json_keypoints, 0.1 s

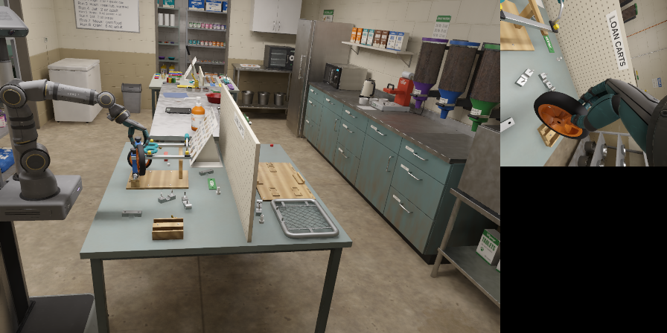R 471 -27 311, 10 -33 -94, 97 23 2, 19, tips 13 24 104, 18 55 105, 4 56 105. Base. Camera 649 -1465 831, 18 91 -38, 98 -17 8
{"arm": {"points": [459.2, 12.6, 423.8, 452.4, -31.9, 310.8, 490.2, -22.8, 311.7], "thumb": [12.7, 23.7, 103.9], "index": [18.2, 54.9, 105.4], "middle": [3.6, 55.6, 105.0]}, "base": [0.0, 0.0, 0.000]}

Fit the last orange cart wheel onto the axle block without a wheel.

{"arm": {"points": [422.9, 50.6, 435.3, 439.8, 4.2, 325.3, 460.3, 17.7, 325.5], "thumb": [14.6, 41.3, 97.8], "index": [17.5, 43.2, 102.0], "middle": [3.7, 50.2, 103.0]}, "base": [-0.1, 0.0, 0.000]}
